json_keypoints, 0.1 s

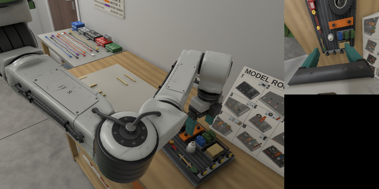R 742 -319 167, 0 -1 -100, 99 -15 0, 83. Base. Camera 269 -532 649, 55 58 -60, 74 -67 3
{"arm": {"points": [742.1, -318.7, 286.7, 691.5, -311.6, 166.6, 793.0, -327.2, 166.8]}, "base": [0.0, 0.0, 0.000]}

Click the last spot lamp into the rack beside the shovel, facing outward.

{"arm": {"points": [770.1, -278.7, 310.3, 714.1, -270.4, 190.2, 826.4, -287.7, 190.4]}}
